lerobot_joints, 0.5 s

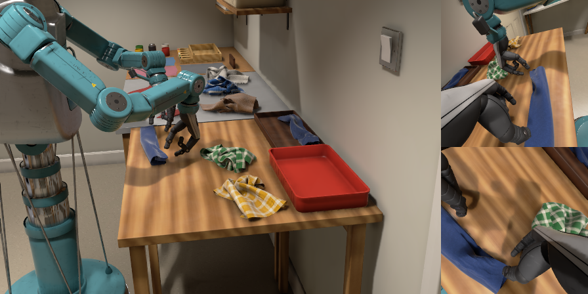R joints 47 20 -47 80 48 -101 35, 429 -143 37, -70 0 -71, 71 9 -70, 13, tips 15 27 124, 15 67 125, 7 43 74. L joints 50 27 -66 102 57 -67 20, 401 18 69, -31 -5 -95, -65 74 17, 36, tips 15 -11 124, 15 -82 125, 6 -44 74. Torso joints 342. Base. Camera 312 -1584 603, 17 91 -37, 98 -20 -3
{"right_j1.pos": 46.6, "right_j2.pos": 20.0, "right_j3.pos": -46.9, "right_j4.pos": 79.7, "right_j5.pos": 48.5, "right_j6.pos": -101.3, "right_j7.pos": 35.4, "right_grip.pos": 14, "right_thumb_x.pos": 15.0, "right_thumb_y.pos": 26.8, "right_thumb_z.pos": 124.4, "right_index_x.pos": 14.8, "right_index_y.pos": 67.2, "right_index_z.pos": 125.3, "right_middle_x.pos": 6.7, "right_middle_y.pos": 43.0, "right_middle_z.pos": 74.2, "left_j1.pos": 50.2, "left_j2.pos": 27.1, "left_j3.pos": -65.6, "left_j4.pos": 102.3, "left_j5.pos": 56.6, "left_j6.pos": -67.3, "left_j7.pos": 20.4, "left_grip.pos": 38, "left_thumb_x.pos": 15.0, "left_thumb_y.pos": -11.4, "left_thumb_z.pos": 124.3, "left_index_x.pos": 15.2, "left_index_y.pos": -81.7, "left_index_z.pos": 125.4, "left_middle_x.pos": 6.3, "left_middle_y.pos": -43.8, "left_middle_z.pos": 74.0, "t1.pos": 342.4, "forward.pos": 0.0, "left.pos": 0.0, "turn_left.pos": 0.0}

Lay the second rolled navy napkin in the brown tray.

{"right_j1.pos": 44.2, "right_j2.pos": 23.1, "right_j3.pos": -46.2, "right_j4.pos": 90.0, "right_j5.pos": 46.9, "right_j6.pos": -99.3, "right_j7.pos": 36.6, "right_grip.pos": 14, "right_thumb_x.pos": 14.9, "right_thumb_y.pos": 26.1, "right_thumb_z.pos": 124.2, "right_index_x.pos": 14.7, "right_index_y.pos": 67.1, "right_index_z.pos": 125.3, "right_middle_x.pos": 6.6, "right_middle_y.pos": 43.1, "right_middle_z.pos": 73.7, "left_j1.pos": 48.0, "left_j2.pos": 28.8, "left_j3.pos": -66.1, "left_j4.pos": 110.7, "left_j5.pos": 43.8, "left_j6.pos": -73.6, "left_j7.pos": 37.1, "left_grip.pos": 38, "left_thumb_x.pos": 15.1, "left_thumb_y.pos": -11.3, "left_thumb_z.pos": 124.4, "left_index_x.pos": 15.2, "left_index_y.pos": -82.1, "left_index_z.pos": 125.3, "left_middle_x.pos": 6.3, "left_middle_y.pos": -43.8, "left_middle_z.pos": 74.1, "t1.pos": 342.4, "forward.pos": 0.0, "left.pos": 0.0, "turn_left.pos": 0.0}
